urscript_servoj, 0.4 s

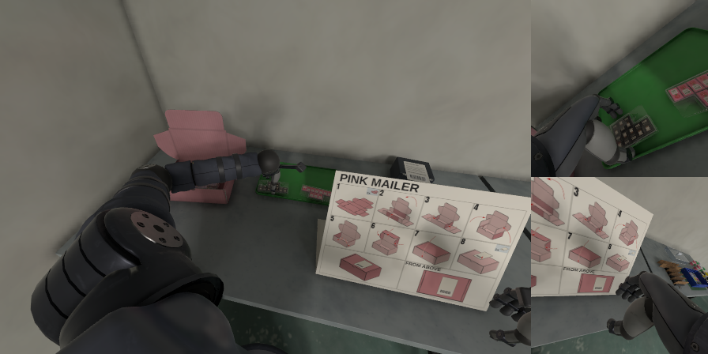R joints 72 61 -79 130 47 -74 74, 482 -191 143, 0 10 -99, 100 0 0, 46, tips 14 16 124, 21 77 125, 3 78 125, -12 78 122, -27 80 109. L joints 30 62 -41 101 30 -74 71, 540 430 25, 0 0 -100, -80 -60 0, 65, tips 15 -7 124, 24 -87 126, 6 -87 125, -10 -40 66, -22 -40 59. Torso joints 659. Base. Head 44 43. Camera 109 58 596, 52 51 -68, 70 -72 0
servoj([1.2518, 1.0677, -1.3730, 2.2604, 0.8186, -1.2834, 1.2864]) # right
rq_move(132) # right
set_thumb([0.014, 0.016, 0.124]) # right
set_index([0.021, 0.077, 0.125]) # right
set_middle([0.003, 0.078, 0.125]) # right
set_ring([-0.012, 0.078, 0.122]) # right
set_little([-0.027, 0.080, 0.109]) # right
servoj([0.5225, 1.0760, -0.7133, 1.7639, 0.5200, -1.2847, 1.2422]) # left
rq_move(83) # left
set_thumb([0.015, -0.007, 0.124]) # left
set_index([0.024, -0.087, 0.126]) # left
set_middle([0.006, -0.087, 0.125]) # left
set_ring([-0.010, -0.040, 0.066]) # left
set_little([-0.022, -0.040, 0.059]) # left
set_torso([0.659])
set_base([0.000, 0.000, 0.0000])
set_head([0.7718, 0.7530])

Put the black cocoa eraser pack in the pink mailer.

servoj([1.2520, 1.0678, -1.3728, 2.2612, 0.8184, -1.2840, 1.2868]) # right
set_thumb([0.015, 0.016, 0.124]) # right
set_middle([0.004, 0.077, 0.125]) # right
set_little([-0.027, 0.081, 0.109]) # right
servoj([0.5409, 1.0612, -0.7118, 1.7193, 0.5264, -1.2685, 1.2113]) # left
set_index([0.024, -0.086, 0.126]) # left
set_little([-0.021, -0.040, 0.059]) # left
set_base([0.000, 0.000, 0.0003])
set_head([0.7690, 0.7539])
